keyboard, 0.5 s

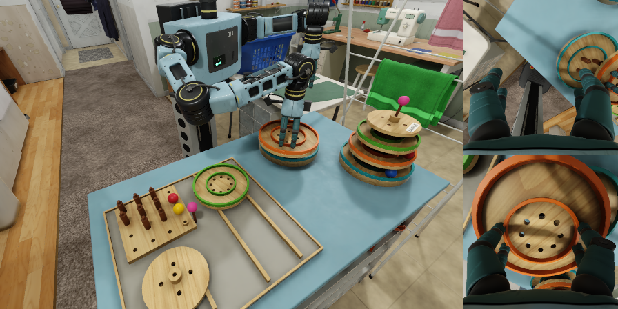R 181 425 627, 0 100 -1, 26 1 96, 106, tips 19 -60 131, 19 62 131, -19 62 131, -19 -61 131. L 288 332 881, 0 100 0, -23 0 -97, 112, tips 19 66 131, 19 -66 131, -19 -66 131, -19 66 131. Base. Camera 555, -2 63 77, 100 3 0

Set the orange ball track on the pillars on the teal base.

R> d22 f11 w60 e3 x14
